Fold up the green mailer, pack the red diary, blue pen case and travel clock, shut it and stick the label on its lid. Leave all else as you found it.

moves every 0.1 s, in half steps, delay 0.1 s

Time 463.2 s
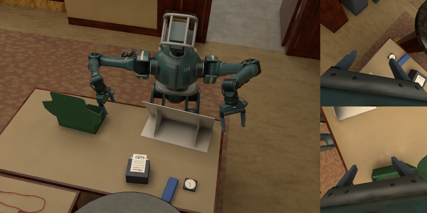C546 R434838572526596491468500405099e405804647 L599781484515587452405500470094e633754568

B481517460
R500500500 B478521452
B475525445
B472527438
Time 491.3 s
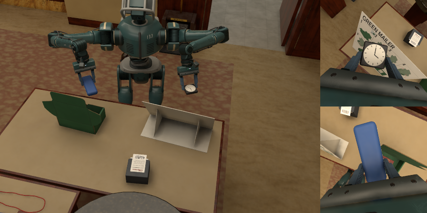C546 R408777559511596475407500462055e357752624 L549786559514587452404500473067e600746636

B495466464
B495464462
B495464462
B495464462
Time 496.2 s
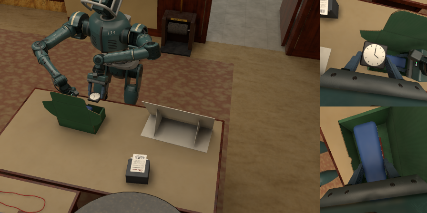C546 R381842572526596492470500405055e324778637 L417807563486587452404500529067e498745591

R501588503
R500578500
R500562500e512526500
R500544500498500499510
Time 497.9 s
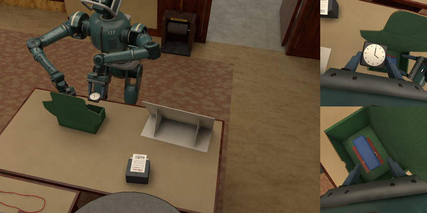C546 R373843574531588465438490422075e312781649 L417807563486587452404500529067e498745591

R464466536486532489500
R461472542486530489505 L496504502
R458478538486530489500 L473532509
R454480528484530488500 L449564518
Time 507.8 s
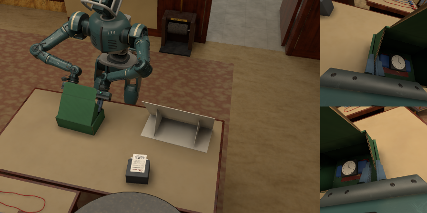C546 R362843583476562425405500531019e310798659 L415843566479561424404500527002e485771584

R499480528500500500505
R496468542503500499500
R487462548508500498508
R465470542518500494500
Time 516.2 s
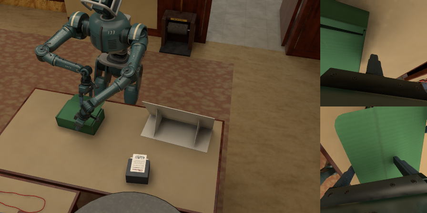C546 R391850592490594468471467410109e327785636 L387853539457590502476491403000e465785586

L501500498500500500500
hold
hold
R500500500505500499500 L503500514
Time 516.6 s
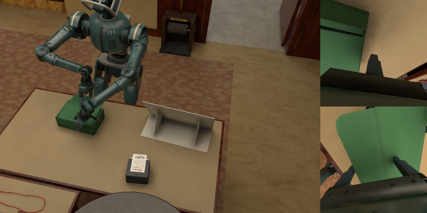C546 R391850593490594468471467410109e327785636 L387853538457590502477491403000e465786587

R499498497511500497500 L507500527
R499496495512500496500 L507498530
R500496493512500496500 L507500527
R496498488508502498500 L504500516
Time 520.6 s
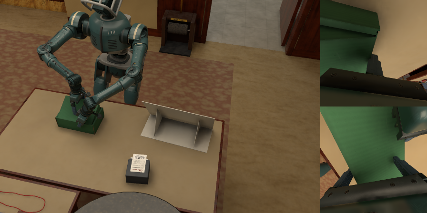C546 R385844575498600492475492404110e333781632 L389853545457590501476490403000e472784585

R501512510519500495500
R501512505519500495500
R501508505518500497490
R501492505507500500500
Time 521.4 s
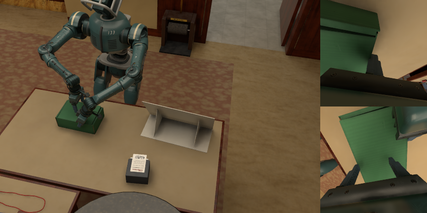C546 R385841575500600499475499403084e335780630 L389853545457590502476491403000e472784585

R497528489478500505500
R499536497
R498532499
R498520499499500502500
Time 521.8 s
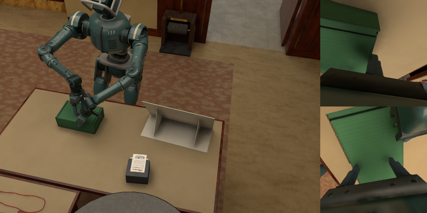C546 R384847573497599487475487404084e333781632 L389853545457590502477491403000e472784585

R498508499 L498496499
R498488499 L499474495e498480496
R499464497 L497448489
R501446498 L498438487
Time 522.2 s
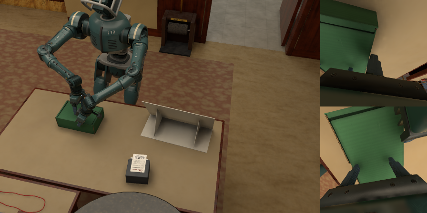C546 R384845573496599487475487404084e333781632 L389849544457590502477491403000e472782585

R500446500 L499442490
R500466500 L499464495
R500488500 L498488499
hold
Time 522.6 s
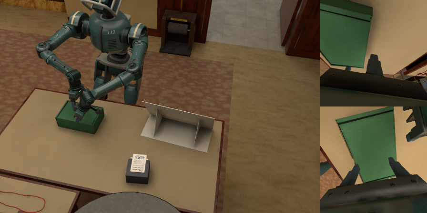C546 R384836573496599487475486404084e332777632 L388839543457590502477491403000e472776584

hold
R508500479486498496493 L513490494494514499500
R513500459471496494487 L528482489486528496500
R515498453466494494500 L533478488484532495500
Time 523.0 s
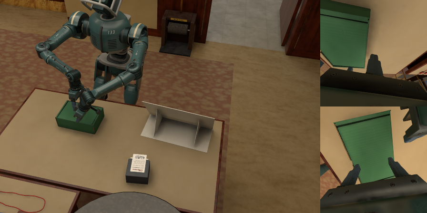C546 R385836570498598480476480405077e332777632 L390838542458591502470488406000e473776584

R517496454466494494493e492504505 L532478489485532493500
R517496454465494492500e492504505 L532476487483532494500
R517494454465494492493 L532478487483532494500
R515494456467494492500 L533478488484532495500
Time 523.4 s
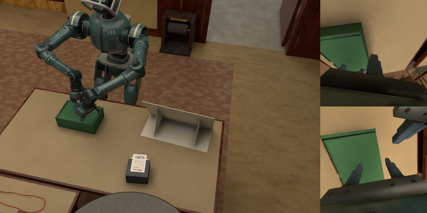C546 R388835559504589455478457412061e330778633 L397833539462592500447478418000e477773584

R517494457467494492494 L532478487485532493500
R518494455465494492500 L532478487485530493500
R517494457465494492494 L531478488484530495500
R515492456466494494500 L533478488484532495500
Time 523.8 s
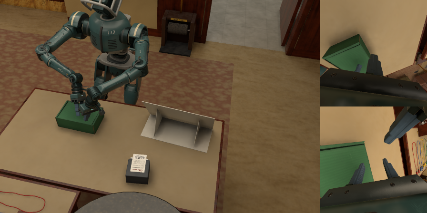C546 R392833550511574434479437425048e329782634 L404828536466594497428472436000e481770584

R515490456466494494494 L532478487484532495500
R517490457465494492500 L532478487484532495500
R517492461467494492500 L532476487484532492500
R509496477482496496500 L532476487484532492500
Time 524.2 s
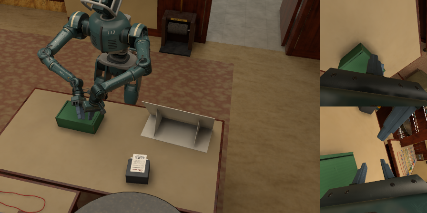C546 R396831540518555418478421442040e331789635 L412823534468595494414468459000e486768584

R502498492 L531478488484532495500
L532478487484530495500
L532476487484530495500
L531476488485532493500
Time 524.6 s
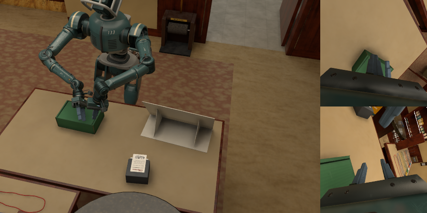C546 R396831538520550416478418446040e332792635 L418818531470595489406469485000e491765585

L531478488485532493500
L529480487484528495500
L526482488486526496500
L517488492492518498500e510488504
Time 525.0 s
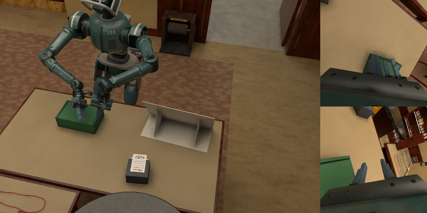C546 R396831538520550416478418446040e332792635 L425813528471595485404472510000e496763586

L508494495497508498500
hold
hold
L502500501500500500500
hold
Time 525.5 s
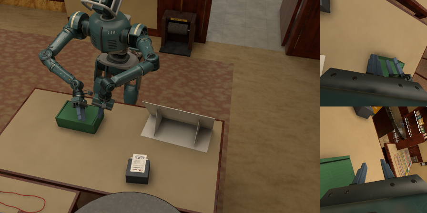C546 R396831538519550416478419446040e332793635 L427812527471594484405474517000e497762587

L500500500
B503504504
B507510511
B512516519
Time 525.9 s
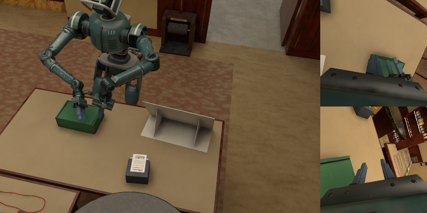C546 R397831538520550416478418446040e332793634 L427811527471594484405474517000e498762586

B516522525
B520527530
B523532535
B525534538
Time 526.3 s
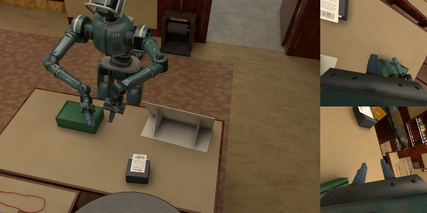C546 R415831526526550417482418445040e343793618 L446811518473594482404474510000e512762583

B525535539
B524535539
B523533537
B522530534
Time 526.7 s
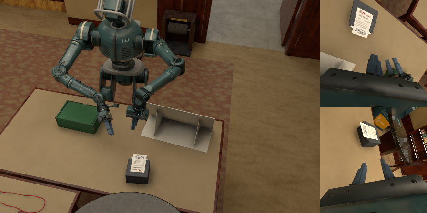C546 R446831511535550421489419443040e364793594 L478812506475594479403474498000e536762578

R499500502498500499500 B519526530
B515521524
R499498502 B511514516
B506508509
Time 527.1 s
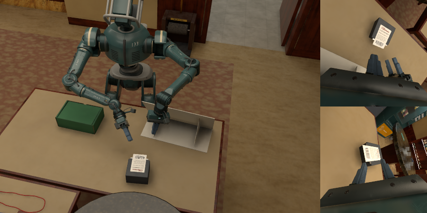C546 R471831501543550424494418443040e382793576 L504812500477594477404474490000e555762577

hold
hold
hold
hold
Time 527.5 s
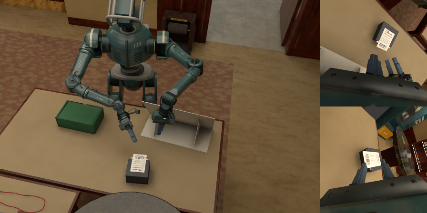C546 R476831500544550425495418443040e385793574 L508812499477594476404474488000e558762577

hold
hold
hold
R492532498
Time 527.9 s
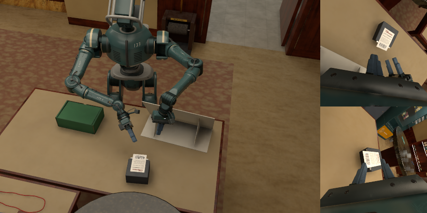C546 R476831500544550425495418443040e385793574 L508812499477594476404474488000e558762577

R487562490
R497566475
R514550462
R520536460
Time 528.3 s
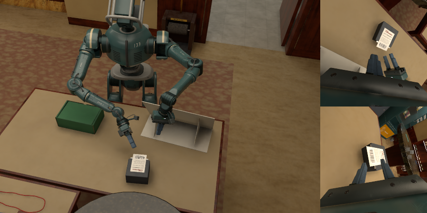C546 R475842496544550425495418443040e387798575 L508812499477594476404474488000e558762577

R517524468
R510514480
R505506491
R502502497
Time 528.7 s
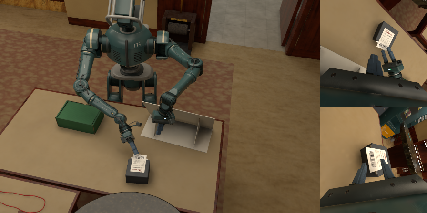C546 R478847490544550425495418443040e395800574 L508812499477594476404474488000e558762577

hold
hold
hold
R500500500500500500460
hold
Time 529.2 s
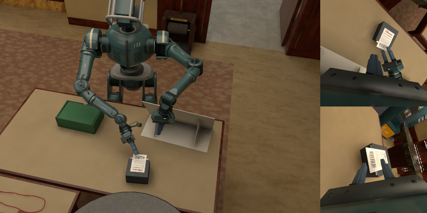C546 R478847490544550425495418443040e396800574 L508812499477594476404474488000e558762577

hold
hold
hold
hold
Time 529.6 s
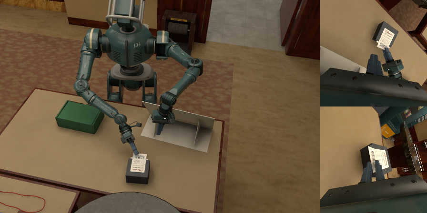C546 R478847490544550425495418443006e396800574 L508812499477594476404474488000e558762577

hold
hold
hold
hold
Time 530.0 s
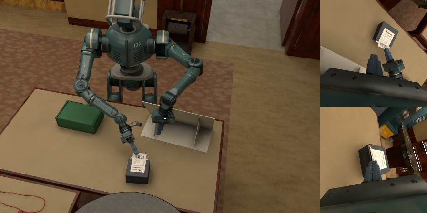C546 R478846489544548424495417444000e396800574 L508812499477594476404474488000e558762577

R500510504504498500500
R501504503
R499488497
R499468490
R498446480
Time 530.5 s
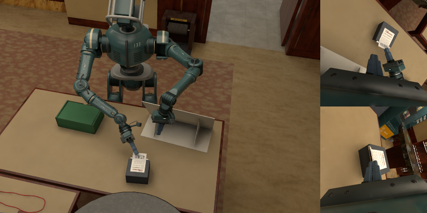C546 R478845489544549425495418443000e396799574 L508812499477594476404474488000e558762577

R498438473
R500432474
R497432477e500444488
R498450485
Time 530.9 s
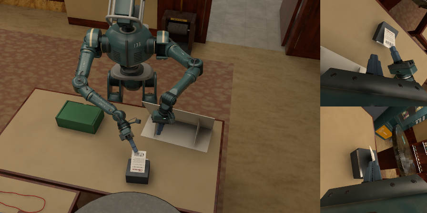C546 R478832484545550425495418443000e396790571 L508812499477594476404474488000e558762577

R501474491
R502490497
hold
hold
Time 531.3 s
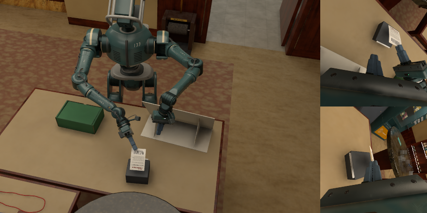C546 R478825482545550426495418443000e396784570 L508812499477594476404474488000e558762577

hold
R477494530500494500500
R455488562500490500500 L493502500
R443484573500488500500 L456506499
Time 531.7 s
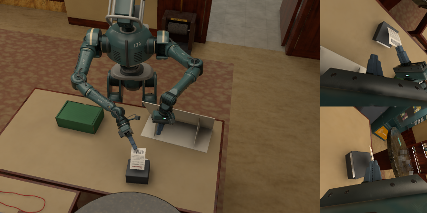C546 R476824485546550426497418443000e392783570 L508812499477594476404474488000e558762577

R448484574500488500500 L419512495
R449484572500488500500 L404514493
R448482574500488500500 L401514493
R448482574500488500500 L403514494
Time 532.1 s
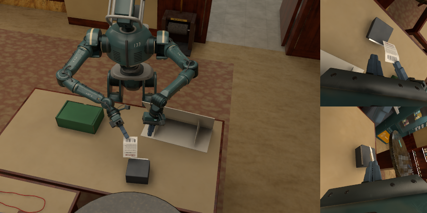C546 R465821501552550430501418443000e372782576 L493814498477595476404474488000e549762572

R453484570500488500500 L403516494
R471492543e459480524 L407514495
R491498515e486486508 L420512496
Re497492501 L448508496
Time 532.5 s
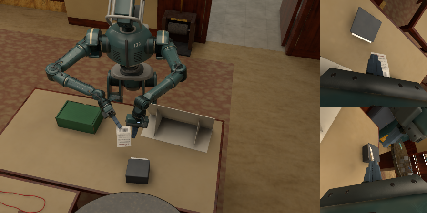C546 R455817514557549434506418444000e358778583 L472817497478595477404474488000e533764567

R500500500503498499500 L473504498
L489502498
R500500500500500500500
hold
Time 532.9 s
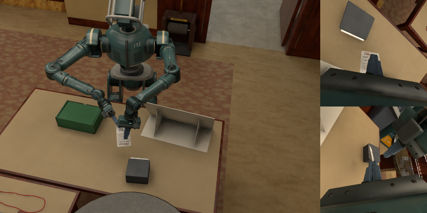C546 R455817514558550435506418443000e358777583 L465818496478595476404474488000e526765566

hold
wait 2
L499500502
hold
hold
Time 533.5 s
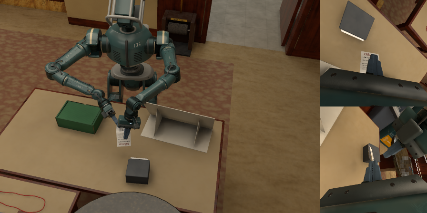C546 R455817514557550435506418443000e358777583 L464818496477595476404474488000e526765566

hold
B498498498
B492494492
B484488483
B476481474
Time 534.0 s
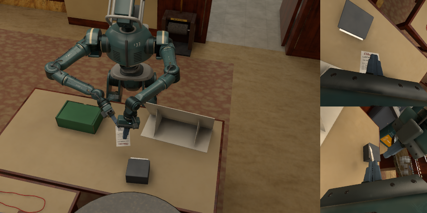C546 R453818515557550434505418443000e356777585 L462819497477595477404474489000e524765566

B469476466
B463472460
L499498502 B459470456
B457468454
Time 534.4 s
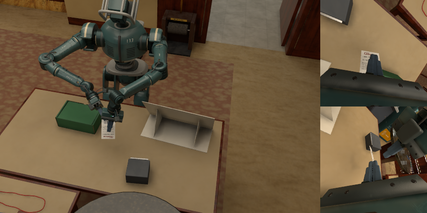C546 R430818530550550429500418442000e340777609 L437819511475595479403474498000e506765574

B457468454
B459469455
B462472458
B466475463
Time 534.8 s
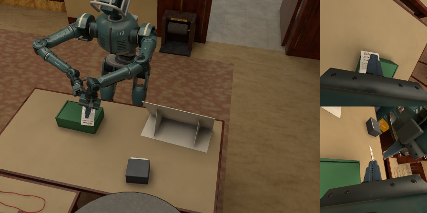C546 R399817556540550423492418443000e322777646 L404818536472595483404474512000e481765588

B472479469
B479484477
B488490486
hold
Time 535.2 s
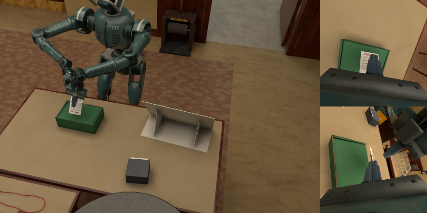C546 R381817575532549419486418444000e313777673 L383818555471595485406474521000e465765600

hold
hold
hold
hold
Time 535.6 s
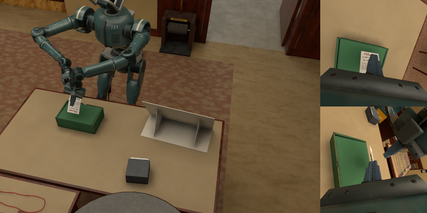C546 R380818576531550419486418444000e312777675 L382818556471595486406474522000e464765600

hold
hold
R496524500500502500500 L488526497500502500500
R493548500 L476550497500504500500
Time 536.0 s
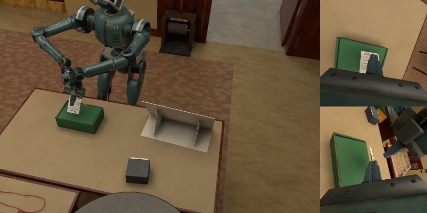C546 R380817577531550419486418444000e312777675 L382818557471595486406474522000e464765600

R495558501500502500500 L480562502
R500554504 L496560507
R506552513 L504556512
R505550519 L504552512
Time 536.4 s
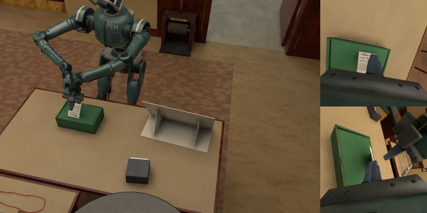C546 R378829577530550419485418445000e313786676 L378831557471595486406474524000e460771601

R504546521 L502548513
R505542519 L503542511
R505540515 L504538512
R503534511 L503534511
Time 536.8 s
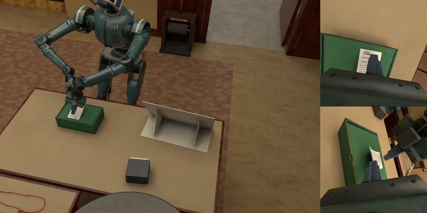C546 R380839581530550418485418445000e313794679 L379841560471595486406474523000e461776601

R501520505 L502530508
R502506504500500500510 L501524505
R501500503500500500508 L501514503
R502496501502500501512
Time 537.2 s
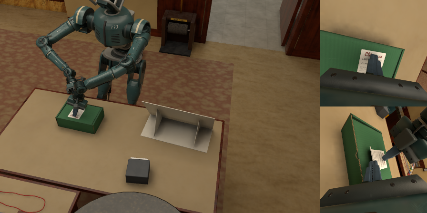C546 R380843582530549418485418445002e314798680 L380847561470594486406474523000e462779601

R499494497
R501490503
R503480525
R504470547
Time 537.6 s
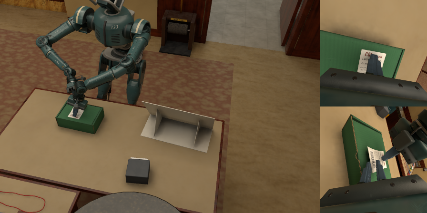C546 R380842583529550419485418445014e314797680 L380847561470594486406474523000e462779601

R494460564
R482454576e462468559
R472450581e459458571
R472452577 L501506503
